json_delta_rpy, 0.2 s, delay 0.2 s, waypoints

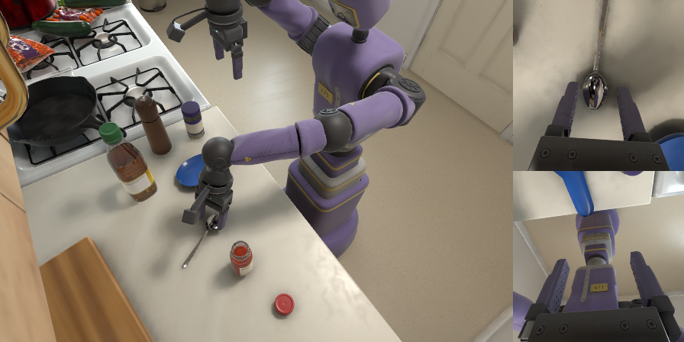R 386 -59 239, 0 0 -100, 0 -100 0, 68. L 557 138 23, 30 16 -94, 47 -88 0, 43. Camera 637 454 661, -30 -48 -82, -85 53 0

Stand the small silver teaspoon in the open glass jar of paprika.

{"right": {"position": {"x": -0.2, "y": -0.1, "z": 0.1}, "rotation": {"roll": 0.0, "pitch": -0.1, "yaw": 0.0}}, "left": {"position": {"x": 3.5, "y": 1.3, "z": -9.0}, "rotation": {"roll": -0.1, "pitch": -0.2, "yaw": 0.0}}}
